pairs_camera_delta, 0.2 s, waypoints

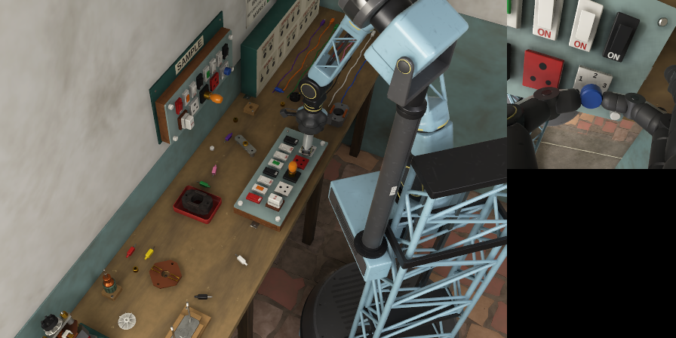R 186 -82 1994, -1 64 77, 21 -75 62, 20, tips 0 -23 158, 30 95 177, 0 21 160, -30 94 177. Camera 2347, 1 -64 -77

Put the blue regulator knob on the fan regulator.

position x=+0 y=+5 z=+4 grip=-16 thumb thumb_x=+0 thumb_y=+4 thumb_z=-1 index index_x=+0 index_y=+0 index_z=+0 middle middle_x=+0 middle_y=-6 middle_z=-3 ring ring_x=+0 ring_y=+0 ring_z=+0
